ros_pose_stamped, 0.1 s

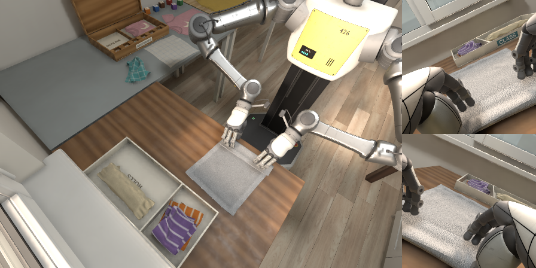R 590 -70 31, 19 23 -95, 98 0 20, 48, tips 14 20 134, 25 83 135, 6 85 135, -12 85 132. L 587 58 30, 21 -22 -95, -98 0 -22, 48, tips 13 -19 134, 25 -83 135, 6 -84 135, -12 -83 131. Base. Camera 1078 76 774, -46 -32 -83, -64 77 6
right_pose: {position: {x: 0.5895, y: -0.0702, z: 0.0309}, orientation: {x: -0.691, y: -0.706, z: -0.152, w: 0.013}}
right_gripper: {position: 0.0480}
right_thumb: {thumb_x: 0.0136, thumb_y: 0.0202, thumb_z: 0.1340}
right_index: {index_x: 0.0246, index_y: 0.0833, index_z: 0.1354}
right_middle: {middle_x: 0.0062, middle_y: 0.0854, middle_z: 0.1352}
right_ring: {ring_x: -0.0116, ring_y: 0.0849, ring_z: 0.1318}
left_pose: {position: {x: 0.5873, y: 0.0577, z: 0.0305}, orientation: {x: 0.689, y: -0.708, z: 0.154, w: 0.002}}
left_gripper: {position: 0.0483}
left_thumb: {thumb_x: 0.0134, thumb_y: -0.0192, thumb_z: 0.1339}
left_index: {index_x: 0.0250, index_y: -0.0831, index_z: 0.1353}
left_middle: {middle_x: 0.0061, middle_y: -0.0844, middle_z: 0.1352}
left_ring: {ring_x: -0.0116, ring_y: -0.0826, ring_z: 0.1312}
base: {forward: 0.0000, left: 0.0000, turn_left: 0.000}

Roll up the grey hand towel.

right_pose: {position: {x: 0.5910, y: -0.0699, z: 0.0252}, orientation: {x: -0.692, y: -0.707, z: -0.147, w: 0.015}}
right_gripper: {position: 0.0423}
right_thumb: {thumb_x: 0.0135, thumb_y: 0.0225, thumb_z: 0.1340}
right_index: {index_x: 0.0246, index_y: 0.0823, index_z: 0.1354}
right_middle: {middle_x: 0.0062, middle_y: 0.0826, middle_z: 0.1352}
right_ring: {ring_x: -0.0116, ring_y: 0.0840, ring_z: 0.1318}
left_pose: {position: {x: 0.5880, y: 0.0584, z: 0.0253}, orientation: {x: 0.692, y: -0.707, z: 0.148, w: 0.006}}
left_gripper: {position: 0.0441}
left_thumb: {thumb_x: 0.0135, thumb_y: -0.0207, thumb_z: 0.1339}
left_index: {index_x: 0.0249, index_y: -0.0808, index_z: 0.1353}
left_middle: {middle_x: 0.0065, middle_y: -0.0819, middle_z: 0.1352}
left_ring: {ring_x: -0.0116, ring_y: -0.0807, ring_z: 0.1312}
base: {forward: 0.0000, left: 0.0002, turn_left: 0.000}
